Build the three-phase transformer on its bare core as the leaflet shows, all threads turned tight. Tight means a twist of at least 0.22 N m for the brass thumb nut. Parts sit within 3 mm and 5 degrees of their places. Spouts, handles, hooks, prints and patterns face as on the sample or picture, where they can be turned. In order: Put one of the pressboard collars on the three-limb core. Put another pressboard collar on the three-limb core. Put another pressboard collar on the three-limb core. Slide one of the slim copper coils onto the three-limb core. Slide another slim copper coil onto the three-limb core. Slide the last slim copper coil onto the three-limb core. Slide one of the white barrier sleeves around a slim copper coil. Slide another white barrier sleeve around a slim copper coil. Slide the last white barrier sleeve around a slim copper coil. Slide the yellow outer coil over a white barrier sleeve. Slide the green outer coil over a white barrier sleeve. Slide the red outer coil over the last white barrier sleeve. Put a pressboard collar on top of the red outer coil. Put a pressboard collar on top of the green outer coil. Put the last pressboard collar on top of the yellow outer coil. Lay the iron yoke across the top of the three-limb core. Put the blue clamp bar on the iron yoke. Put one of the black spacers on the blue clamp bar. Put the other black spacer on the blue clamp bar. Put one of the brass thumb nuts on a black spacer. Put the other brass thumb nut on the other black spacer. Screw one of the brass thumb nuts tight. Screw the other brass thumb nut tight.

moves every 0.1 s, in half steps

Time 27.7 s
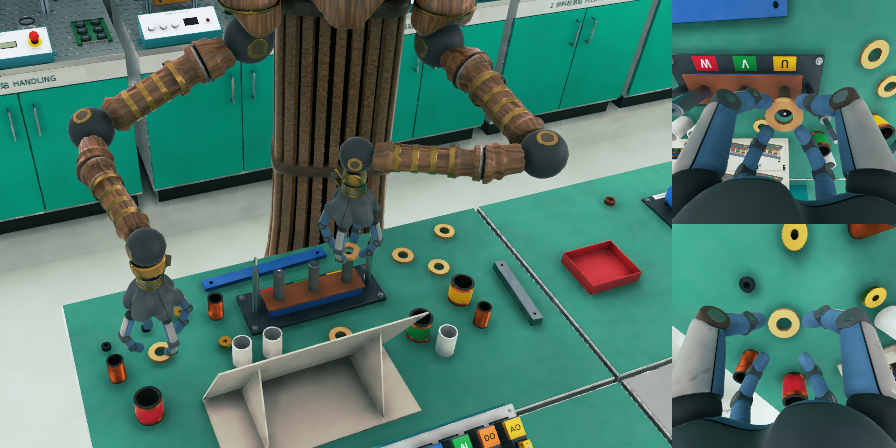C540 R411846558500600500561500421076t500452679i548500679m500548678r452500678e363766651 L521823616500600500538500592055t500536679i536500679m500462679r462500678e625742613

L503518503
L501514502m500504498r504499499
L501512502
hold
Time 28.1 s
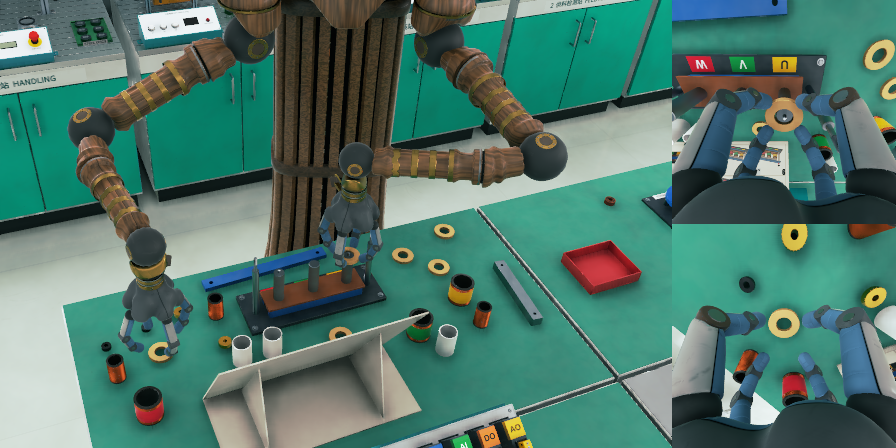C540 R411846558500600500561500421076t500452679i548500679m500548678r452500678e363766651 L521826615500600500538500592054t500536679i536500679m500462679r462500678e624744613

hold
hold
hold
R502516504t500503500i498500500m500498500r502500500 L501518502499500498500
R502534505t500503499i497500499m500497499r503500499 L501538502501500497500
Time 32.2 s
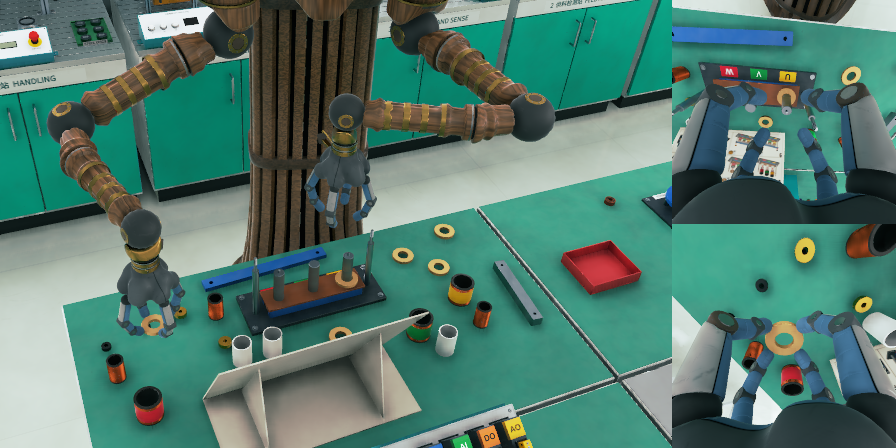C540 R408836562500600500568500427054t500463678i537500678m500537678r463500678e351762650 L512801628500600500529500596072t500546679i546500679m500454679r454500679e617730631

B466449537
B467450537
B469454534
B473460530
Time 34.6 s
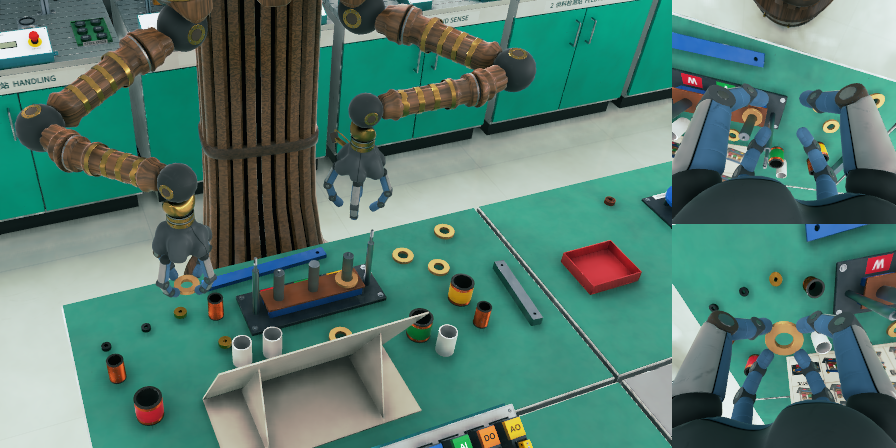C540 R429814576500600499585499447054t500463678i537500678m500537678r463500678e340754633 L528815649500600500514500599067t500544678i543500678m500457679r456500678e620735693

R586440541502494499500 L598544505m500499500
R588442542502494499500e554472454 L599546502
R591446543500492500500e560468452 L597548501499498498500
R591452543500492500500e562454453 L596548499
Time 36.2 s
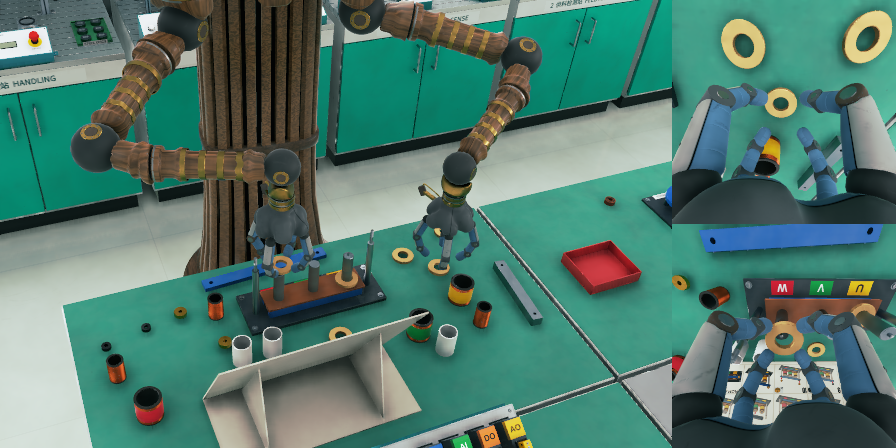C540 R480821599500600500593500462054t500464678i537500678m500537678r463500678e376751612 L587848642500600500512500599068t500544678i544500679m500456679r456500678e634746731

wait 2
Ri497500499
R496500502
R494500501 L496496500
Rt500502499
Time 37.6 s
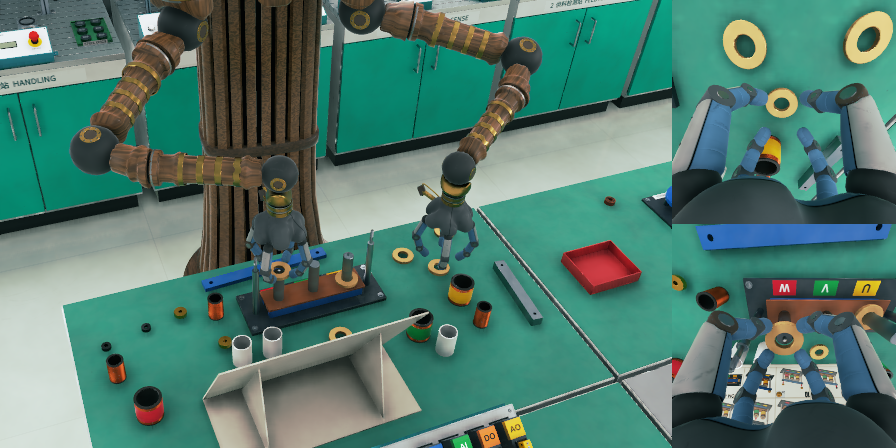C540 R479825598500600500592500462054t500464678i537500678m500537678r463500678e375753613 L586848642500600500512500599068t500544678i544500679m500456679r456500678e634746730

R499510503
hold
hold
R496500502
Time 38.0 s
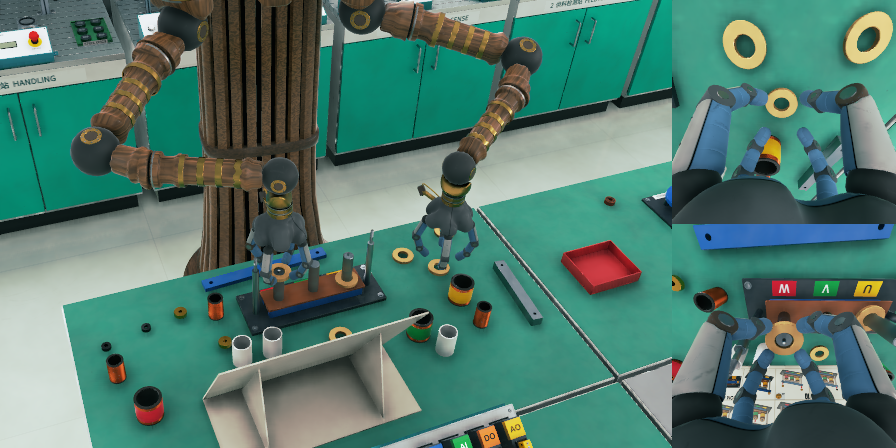C540 R479826598500600500593500462054t500464678i537500678m500537678r463500678e375754613 L586848642500600500512500599068t500544678i544500679m500456679r456500678e634746730

hold
hold
hold
R499516503499498503500 L495522498e493524490
R501536502 L492546497e489540485
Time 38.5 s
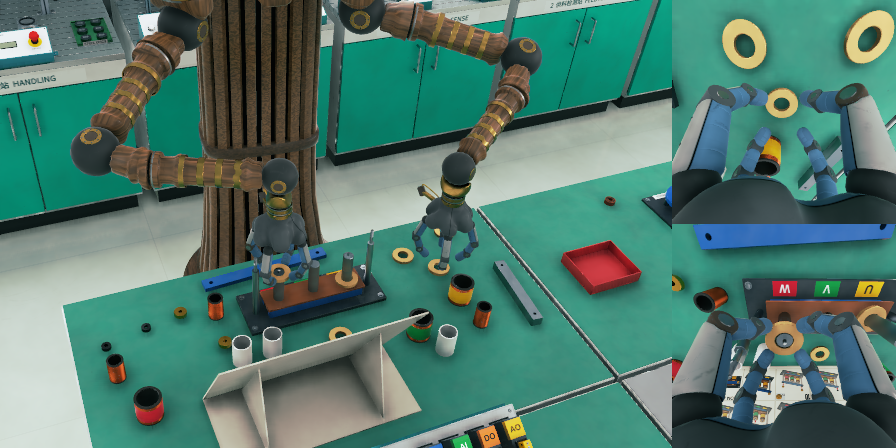C540 R478827598499600499593500463054t500464678i537500678m500537678r463500678e376755613 L586850642500600500512500599068t500544678i544500679m500456679r456500678e633748730

R501546502498500505500i497501499r502499499 L495548498
R498546501495502509500e524512496 L497536499t500498501i497500500m500503500r501500501
R499546503495500509500e526510495 L498520501t500493501i494500500m500505500r507500501
R501544502496500506500e523512497 Lt500495500m500505500r510500500
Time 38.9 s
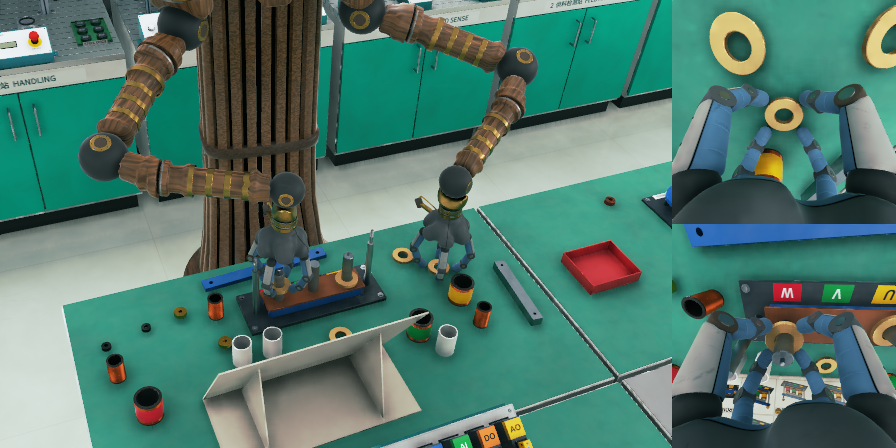C540 R479838598494600497593505463054t500464678i537501678m500537678r463500678e380758613 L586858641500600500512500599064t500542679i542500679m500458679r457500679e632753729

R499540503i497500499r502500500 Lt500494500i495500500m500505500r505500500
R498534501i498500499m500498499 Lt500495500i495500500m500505500r504500500
R498522501t500501500i499500500m500499500r501500500 Lt500497499i497500499m500503499r503500499
R498508501t500499500i501500500m500501500r500500499 L498504501i496500498m500504498r504500498
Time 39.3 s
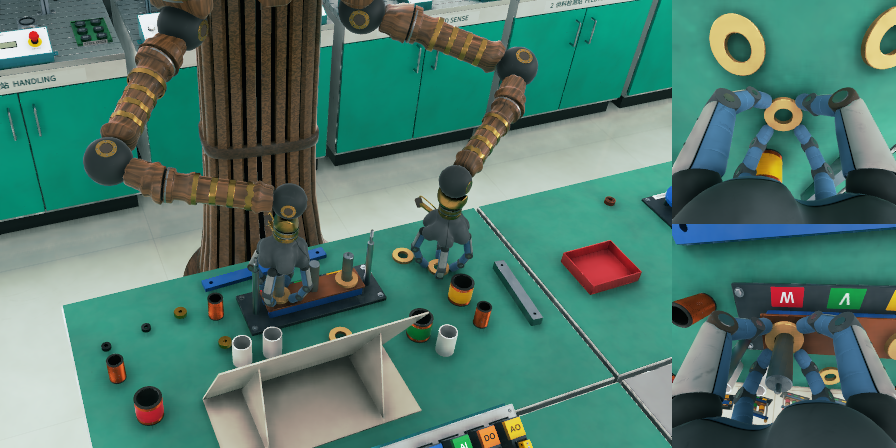C540 R479846598493600497592506462055t500464678i537501678m500538678r463500679e381761614 L585858642500600500512500599055t500536679i537500679m500462679r463500679e632753729

Rt500498500i502500500m500501500r499500500
Rt500498500i502500500m500502500r498500500 L498504501500500500500m500503499
Rt500497500i503500500m500503500r497500500
Rt500493500i507500500m500507500r492500500
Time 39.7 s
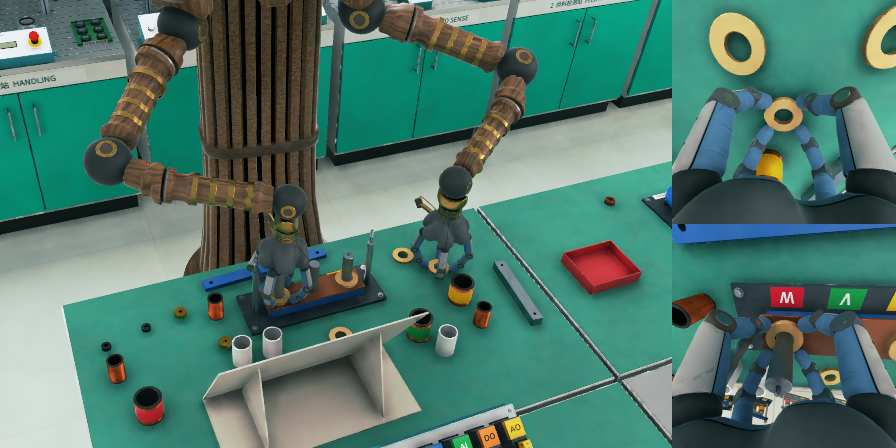C540 R479846598493600496592505462058t500461678i539501678m500539678r462500678e381761614 L585858641500600500512500599054t500537678i537501678m500463678r464500678e632753728

Rt500493500
Rm500505500
R498494501 L496496502
R498476501 L496480500500502500500
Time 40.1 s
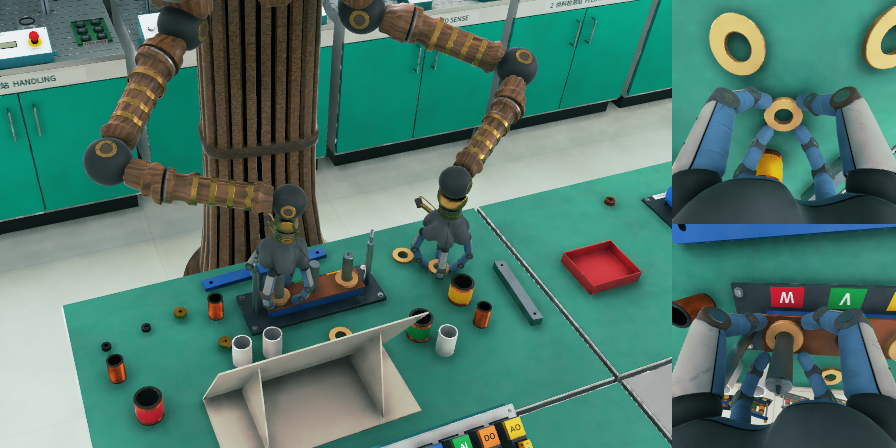C540 R479845598493600496592505462072t500454678i546501678m500546679r455500678e381761614 L585858641500600500512500599054t500537678i537501678m500463678r464500678e632753728

R498450501503500497500r499500500 L492456492500506500500i497499499
R496424502504500489500e476472500 L482432475500508500500
R495408502505500487500e470466500 L471420458500508500500
R494398501505500491500e481458495 L461420445500508500500
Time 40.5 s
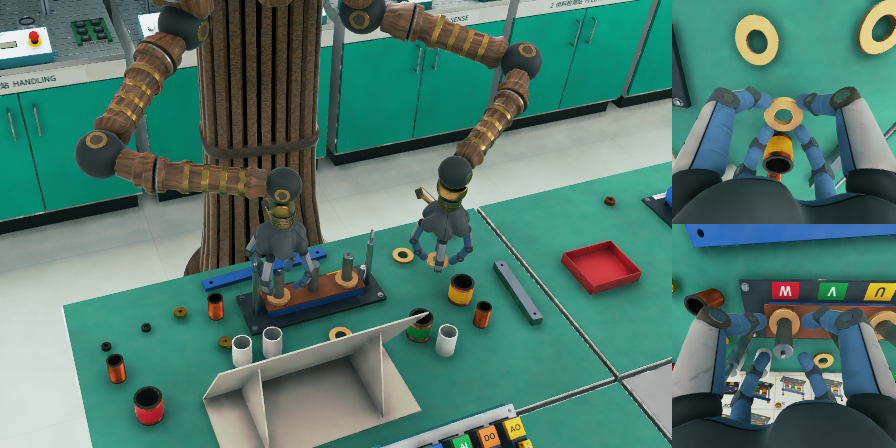C540 R479831598499600499593501462073t500454678i546501678m500546679r454500678e376755613 L582846636500600500517500598054t500537678i537500678m500463679r464500678e632746723

R494396501t500503500i497499500m500497500r503500500e496452491 L453426438500508500500
R488396499t500508500i492499500m500491500r508500500e494448492 L450432435500506500500
R478400499t500501500i498500500m500498500r502500500e483448496 L443438435500506500500
R463414496t500499500 L437440436500506500500
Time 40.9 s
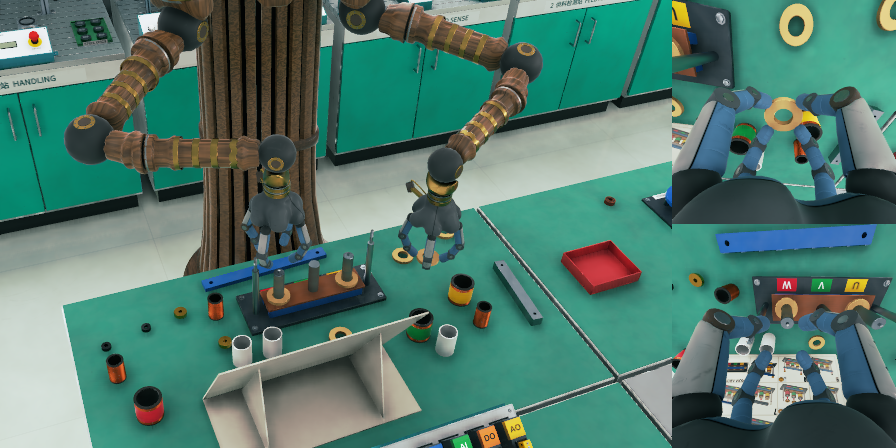C540 R476808597500600500593500462062t500459678i541500678m500541679r459500678e373744612 L571831622500600500522500597054t500537678i537500678m500463679r464500678e627739708

R451432493t500503500i497500500m500497500r503500500 L431442438499506498500
R440454492t500504500 L426448441497506499500
R432476490 L422454442498506501500i497500499
R426500491t500503500i496500500m500496500r504500500e440500528 L416460447500506500500e449494424
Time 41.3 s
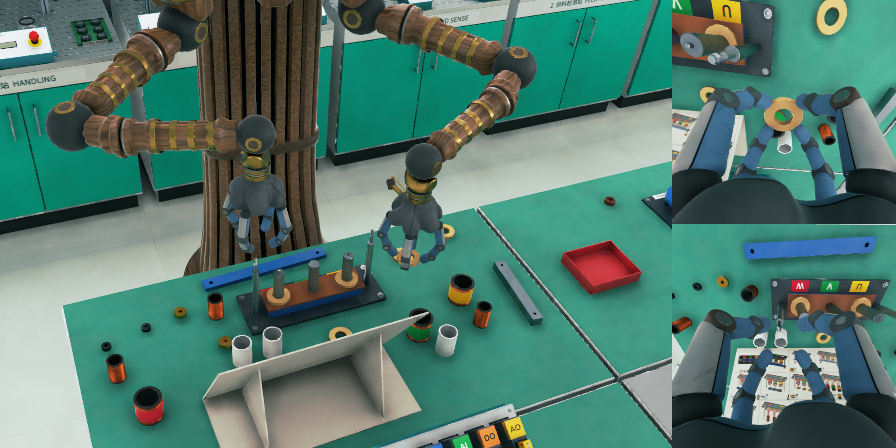C540 R464798596500600500593500462058t500461678i539500678m500539679r461500678e362739616 L556820608500600500527500596054t500537678i537500678m500463679r464500678e618733691

R423520490i497500499m500496499r503500499e440512533 L410468454500508500500
R423544488t500499500i500500501m501500500r499500500e440526537 L404476466500508500500
R428564490t500499500i499500500m500499500r500500501e447538539 L399484474498506501500
R440578492t500502499i496500499m500496499r503500499e456540535 L397494484498506501500
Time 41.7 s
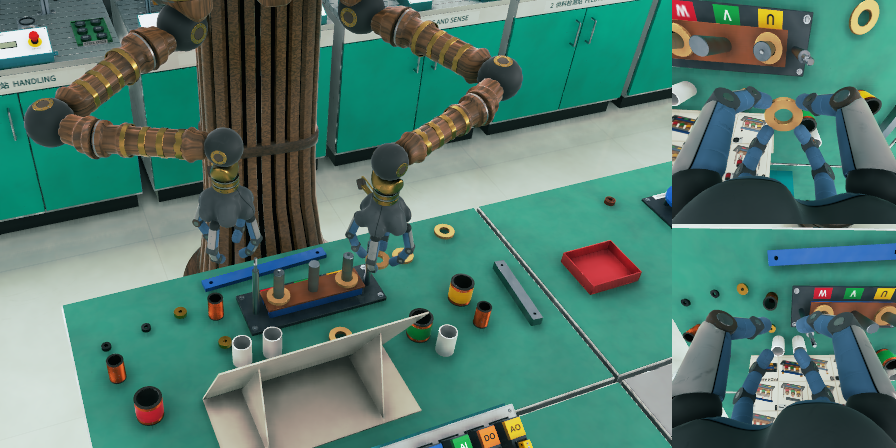C540 R448807593500600500593500462055t500462678i537500679m500537678r462500678e348744625 L535814600500600501532499595054t500537678i537501678m500463679r464500678e606732675

R455584496t500502500i499500500m500499500r502500500 L396506497498506501500
R471578498i497500499m500498499r503500499 L398516512498506501500
R485570500t500498501i501500501m500502501r498500501 L403522523498506501500
R496572502t500500501i499500500m500499500r501500500 L411528530
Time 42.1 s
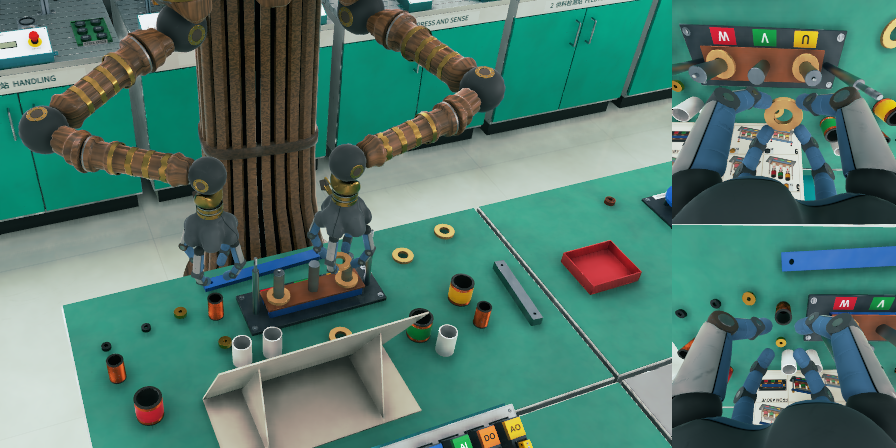C540 R440824591500600500593500462052t500463678i534500678m500534678r465500678e343754630 L512817601501600500536500593054t500537678i537501678m500463679r464500678e594734665

R502570504t500502499i497500499m500497499r503500499e507534506 L425528533501504502500
R502556504t500501500i501500500m500501500r500500501 L447522528
R501536502m500502501r499500501 L468514521
R502518504 L488506512
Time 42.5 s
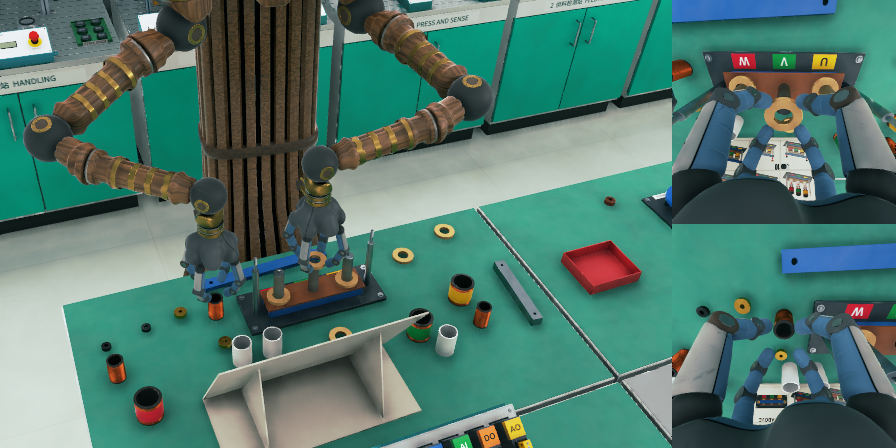C540 R440837591500600500593500462051t500464679i535500678m500535678r465500679e344760632 L500823606501600500538500593054t500537678i537501678m500463679r464500678e588737660

hold
hold
L501498502
hold
hold
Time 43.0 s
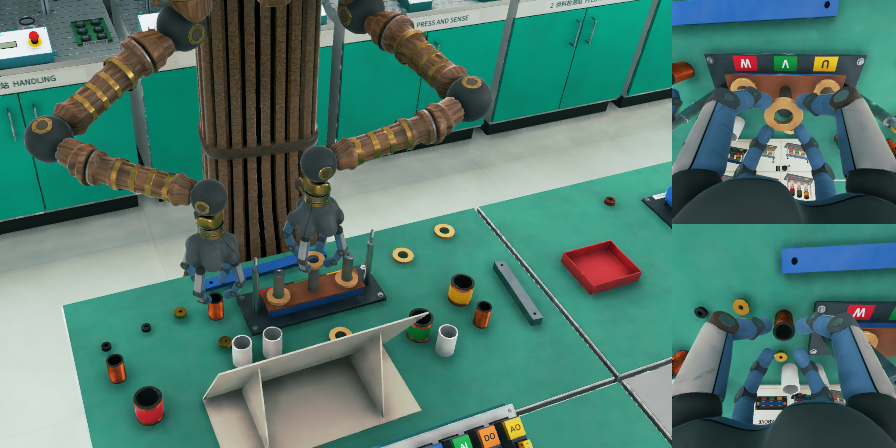C540 R440838591500600500593500462052t500464679i536500678m500536679r465500679e344760632 L499823606500600500538500593054t500537678i537501678m500463679r464500678e588737660

R503496503 L503498503
hold
R503498503
L502500504
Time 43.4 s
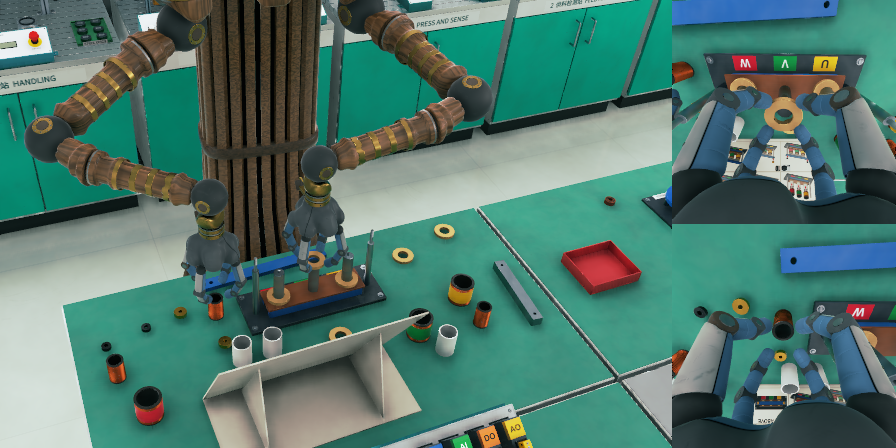C540 R440838592500600500593500462052t500464679i536500678m500536679r465500679e344760632 L500823607500600500538500593054t500537678i537501678m500463678r464500678e588737660

hold
hold
L503502503
L504508505
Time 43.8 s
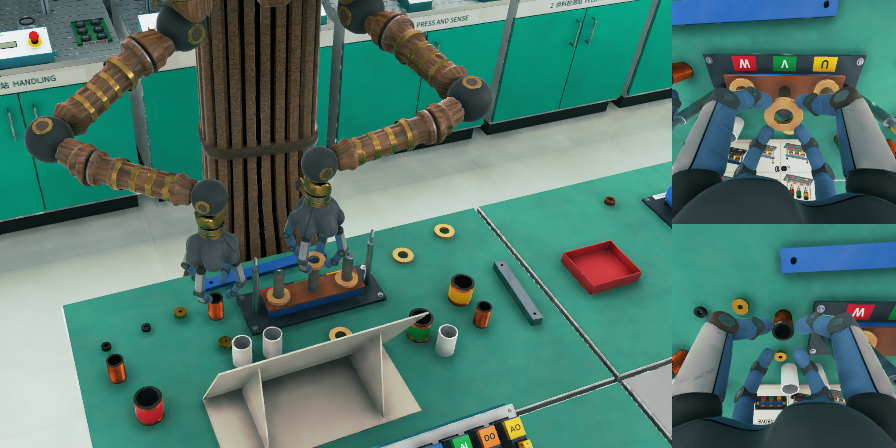C540 R440838592500600500593500462052t500464679i536500678m500536679r465500679e344760632 L500824607500600500538500593054t500537678i537501678m500463679r464500678e588738660

L504514505
L503514503
L503508501
L501502502
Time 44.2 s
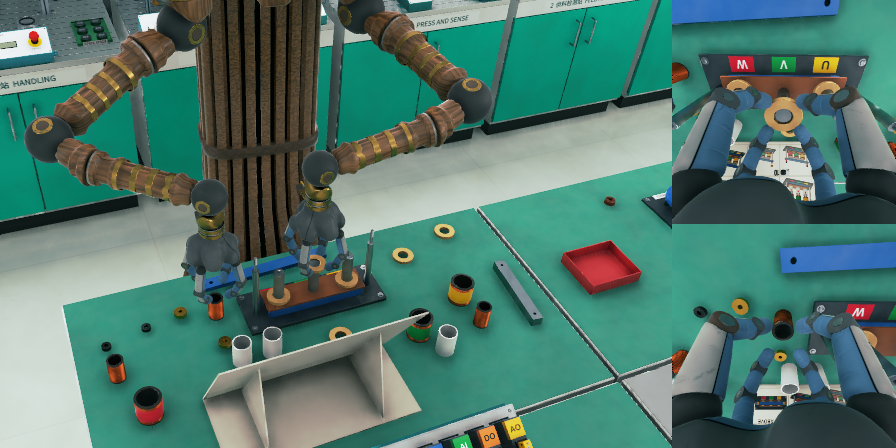C540 R440838592500600500593500462052t500464679i536500678m500536679r465500679e344760632 L500826607500600500538500593054t500537678i537501678m500463678r464500678e588739661

hold
hold
L502518504
L502536504
L501546502e494536501
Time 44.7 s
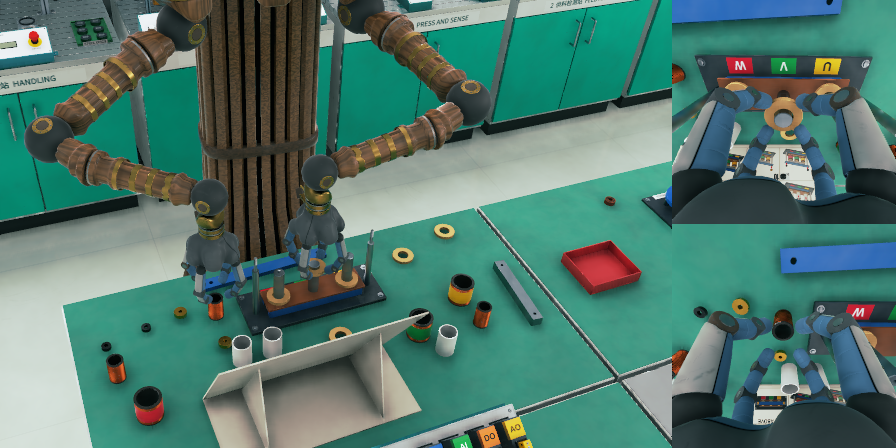C540 R440838592500600500593500462052t500464679i536500678m500536679r465500679e344760632 L500830607500600500538500593054t500537678i537501678m500463678r464500678e588741660

L501548502
L502548504
L502546504
L502542504i498500499
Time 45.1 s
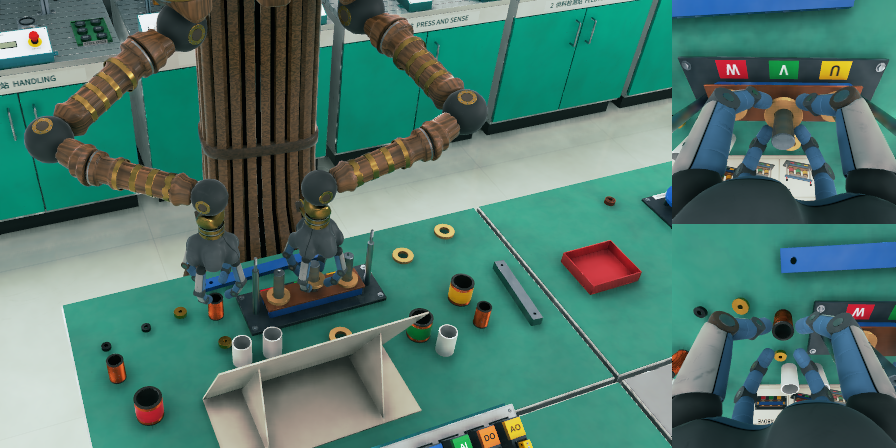C540 R440838591500600500593500462052t500464679i536500678m500536679r465500679e344760632 L500840607500600501538499593054t500537678i537501678m500463679r464500678e587748661

L501534502m500502499r502500499
L501520502t500499500i499500500m500501500r501500500
L501508502t500501500i501500500m500499500r499500500
Lt500502500m500498500r499500500
